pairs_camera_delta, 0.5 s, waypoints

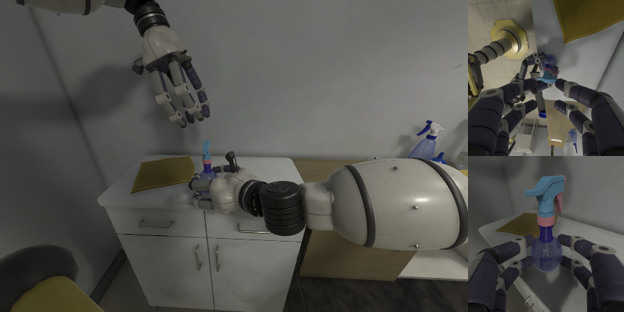R -93 93 629, -57 -3 82, 79 -27 54, 51, tips 30 -38 234, 29 39 234, -29 45 234, -29 -44 234. L -127 -129 537, 36 88 30, 12 -36 93, 42, tips 30 33 234, 29 -34 234, -29 -34 234, -29 34 235. Camera 431, 0 -89 -45

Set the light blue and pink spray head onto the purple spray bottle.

R: position x=+1 y=+10 z=+5 rotation rx=-0.3 ry=-1.9 rz=-1.0 grip=-15 thumb thumb_x=+0 thumb_y=+11 thumb_z=-3 index index_x=+0 index_y=-16 index_z=-4 middle middle_x=+0 middle_y=-18 middle_z=-4 ring ring_x=+0 ring_y=+18 ring_z=-4 | L: position x=+17 y=+29 z=+8 rotation rx=-8.1 ry=-44.3 rz=-6.0 thumb thumb_x=+0 thumb_y=+0 thumb_z=+0 index index_x=+0 index_y=+0 index_z=+0 middle middle_x=+0 middle_y=+0 middle_z=+0 ring ring_x=+0 ring_y=+0 ring_z=+0
